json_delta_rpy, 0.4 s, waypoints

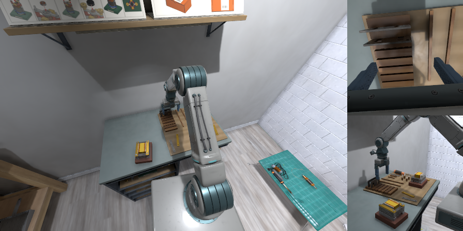R 638 49 104, 0 0 -100, 14 -99 0, 108. Base. Camera 2 137 748, 67 -11 -73, -17 -99 0

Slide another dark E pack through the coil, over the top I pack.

{"arm": {"position": {"x": 36.7, "y": 35.5, "z": -4.6}, "rotation": {"roll": 0.4, "pitch": 0.1, "yaw": 0.0}}}
